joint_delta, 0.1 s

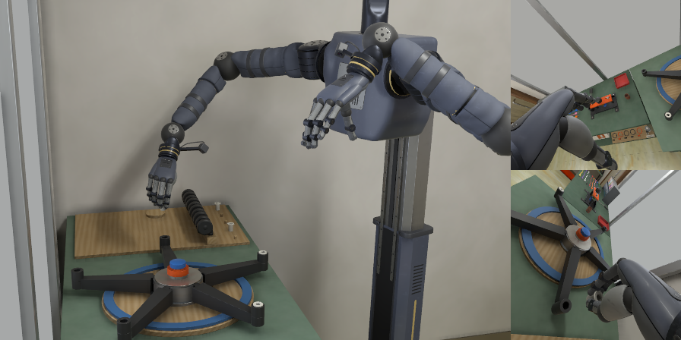R joints 77 66 -115 86 141 -22 -85, 518 -348 180, 16 0 -99, 52 85 9, 6, tips 15 35 124, 21 53 125, 5 58 125, -13 50 122, -28 52 110. L joints 44 71 -14 130 72 -97 42, 440 330 509, 0 0 -100, -100 0 0, 96, tips 15 12 123, 21 -106 124, 4 -106 125, -13 -107 122, -28 -104 102. Torso joints 900. Base. Camera 1241 1353 796, -50 -82 -27, -86 52 2

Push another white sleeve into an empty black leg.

R350464626429510499437494t501513496i500497499m500490495r500501500l500500500 L494503502501500504500500t500500500 T501 B500500500
